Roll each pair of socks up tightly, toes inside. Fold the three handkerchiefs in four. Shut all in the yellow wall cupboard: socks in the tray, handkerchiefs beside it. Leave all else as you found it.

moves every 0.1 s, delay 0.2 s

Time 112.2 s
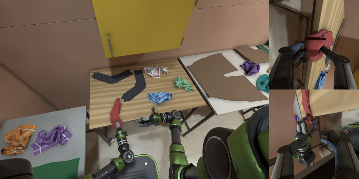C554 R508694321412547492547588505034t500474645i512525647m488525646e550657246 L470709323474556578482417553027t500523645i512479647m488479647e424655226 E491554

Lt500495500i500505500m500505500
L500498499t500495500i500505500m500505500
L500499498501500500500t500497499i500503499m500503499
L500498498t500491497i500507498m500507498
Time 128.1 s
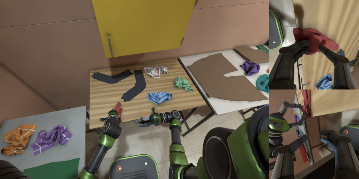C554 R508694321412547492547588505034t500474645i512525647m488525646e550657246 L465700334495593537486463592026t500522645i512479647m488479647e434655219 E491554

R494498501500500499500 L500499498507499501500
R488497502501500498500 L500499496513499503500
R483496504501501497500 L500499494518500504500
R482496504501501497500 L500499494520500504500t500499500
R481496506500501497500 L501499494520501503500t500496499i500503499m500503499
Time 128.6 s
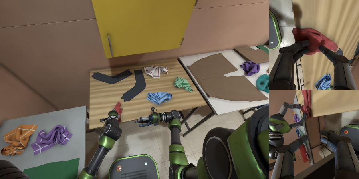C554 R507694321412548492547588505034t500474645i512525647m488525646e550657246 L465699334493590542486457589026t500522645i512479647m488479647e432654218 E491554

R481496507500501496500 L502498495519501502500t500497500i500503500m500503500
R480496508500502496500 L501500496509501501500t500497499i500502499
R480496508501502496500 L501500499497500499500t500498500i500502500m500502500
R479497509501502496500 L500501501488500498500
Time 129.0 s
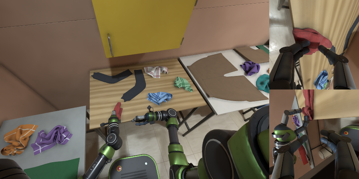C554 R501693324414551493551586505034t500474645i512525647m488525646e551657246 L465699333490579561488439578021t500519645i512481646m488481646e427652214 E491554

R479497510501502496500 L500501501484500498500t500495499i500503500m500503499
R479498510500502496500 L500501501483500498500t500501500i500499500m500500501
R479498510500501496500 L500501501483500497500t500497499i500502499m500503499
R479498511500501496500 L500501501482500497500t500500501i500502501m500502501
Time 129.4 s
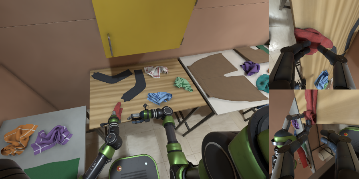C554 R494692327417555495555583504034t500474645i512525647m488525646e552657247 L465699333491583555488444582016t500517645i512483646m488483646e428653214 E491554

R480498512501502496500 L500501502481500497500t500498500i500501500m500501499
R480498513501502495500 L499501502479500497500t500495498i500504499m500504499
R481499513501502495500 L499501502479500497500t500490496i500507497m500507497
R481498514500502495500 L499501502479500496500t500492497i500506498m500506498
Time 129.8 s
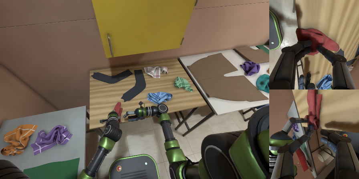C554 R487692331420559496559580503034t500474645i512525647m488525646e553657250 L465700333494593537486462592013t500515645i512485646m488486646e433655219 E491554

R482499515500502495500 L500502502479500496500
R481499516500502495500 L499502502479500497500t500497500i500503500m500503500
R481500519501502495500 L499502501479500497500t500498500
R481501521501502494500 L499500500482500497500t500501501i500500501m500500501
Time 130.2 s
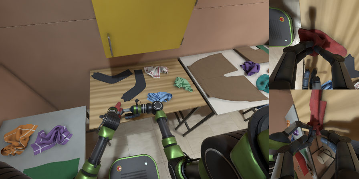C554 R481692335423564497564577502034t500474645i512525647m488525646e552657254 L465701333498599514485486598000t500507642i512491644m488491644e439657227 E491554

R482502522501502494500 L500498499485500498500t500507502i500495501m500494501
R483503522500502494500 L500497498488500498500t500511503i500491502m500491502
R483503521500502495500 L501497497490500499500t500510503i500493502
R485504519500502495500 L501497497490500498500t500512502i500492501m500492501
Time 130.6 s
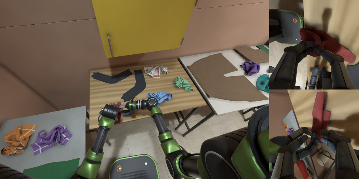C554 R475693342428569499569572501034t500474645i512525647m488525646e550657260 L465702333501600493485507599001t500508643i512490645m488491645e443657238 E491554

R486505517501502495500t500497501 L501497497490500498500t500509501
R487507512501502494500t500494502 L502497498490501499500t500510500i500494500m500494500
R490508507500501495500t500494502 L501497499490501499500t500508500
R493509503500501496500 L501497498490501499500t500509500i500495500m500495500
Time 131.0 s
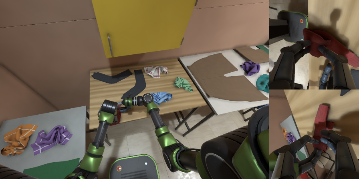C554 R470694349432573501573568499031t500477644i512525647m488525646e548656267 L465701332503598480485520597023t500521646i512481646m488481646e444657243 E491554

R495511500 L500497498491500499500t500508500i500495500m500494500
R496514499t500499500 L501498497t500507500i500495500
R497516499 L501498496499500500500t500507499i500494500m500494500
R498512499t500501499 L501499495503500500500
